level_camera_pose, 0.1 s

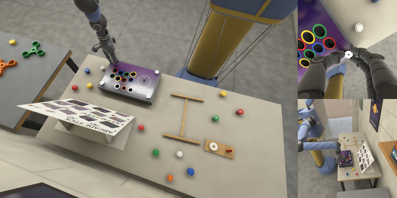R -233 682 563, 0 100 1, -58 0 82, 14, tips 0 -18 176, 15 17 178, -15 18 178. Base. Camera 765, -1 92 40, 100 1 0
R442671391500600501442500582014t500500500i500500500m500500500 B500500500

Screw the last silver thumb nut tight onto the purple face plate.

R441671391500600500482500598000t500508497i500494498m500491497
